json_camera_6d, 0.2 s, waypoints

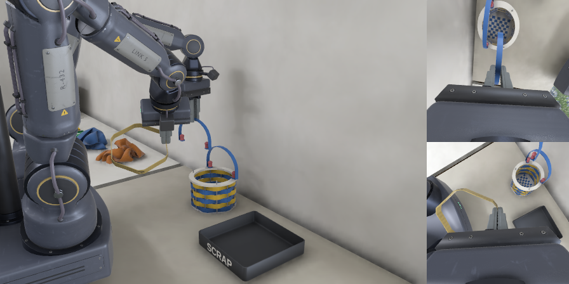R -120 -10 965, -9 63 77, 98 -7 17, 0. L -63 -77 1227, 1 95 31, -71 22 -66, 11. Base. Camera 576, -1 -95 -31
{"right": {"position": [-0.120, -0.010, 0.965], "rotation": [-0.163, -0.774, 0.612, 0.982, -0.069, 0.175], "gripper": 0.000}, "left": {"position": [-0.063, -0.077, 1.227], "rotation": [0.700, 0.212, -0.682, -0.714, 0.223, -0.664], "gripper": 0.011}, "base": [0.000, 0.000, 0.000]}

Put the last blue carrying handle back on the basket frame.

{"right": {"position": [-0.120, -0.011, 0.965], "rotation": [-0.162, -0.766, 0.622, 0.983, -0.068, 0.172], "gripper": 0.000}, "left": {"position": [-0.058, -0.063, 1.215], "rotation": [0.699, 0.211, -0.683, -0.715, 0.222, -0.663], "gripper": 0.008}, "base": [-0.001, 0.000, 0.000]}
